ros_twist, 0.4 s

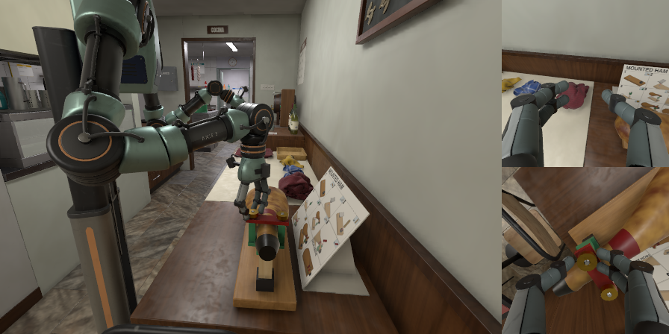R 336 -340 269, 0 0 -100, 80 60 0, 32, tips 0 -25 145, 12 24 147, -12 24 146. L 547 220 458, 84 -19 -51, -26 -96 -6, 48, tips 0 33 145, 12 -32 147, -12 -32 147. Base. Camera 165 -854 556, 29 91 -30, 95 -30 1

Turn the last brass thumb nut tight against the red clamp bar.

right_twist: {linear: {x: 0.004, y: -0.002, z: 0.000}, angular: {x: 0.00, y: 0.00, z: 2.08}}
right_gripper: {position: 0.032}
right_thumb: {thumb_x: 0.000, thumb_y: 0.000, thumb_z: 0.000}
right_index: {index_x: 0.000, index_y: 0.000, index_z: 0.000}
right_middle: {middle_x: 0.000, middle_y: 0.000, middle_z: 0.000}
left_twist: {linear: {x: 0.000, y: 0.000, z: 0.000}, angular: {x: 0.00, y: 0.00, z: 0.00}}
left_gripper: {position: 0.049}
left_thumb: {thumb_x: 0.000, thumb_y: 0.000, thumb_z: 0.000}
left_index: {index_x: 0.000, index_y: 0.000, index_z: 0.000}
left_middle: {middle_x: 0.000, middle_y: 0.000, middle_z: 0.000}
cmd_vel: {linear: {x: 0.000, y: 0.000}, angular: {z: 0.000}}
